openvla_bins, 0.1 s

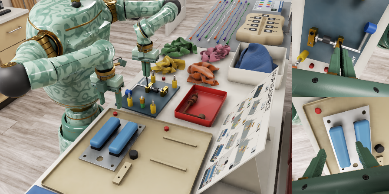R -131 23 1024, 6 82 57, 90 21 -39, 64. L 4 -107 1244, 5 81 58, -91 -19 36, 4. Base. Camera 737, -6 -82 -57

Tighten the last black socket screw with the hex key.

128 128 128 128 128 128 148 128 128 128 128 128 128 0 128 128 128
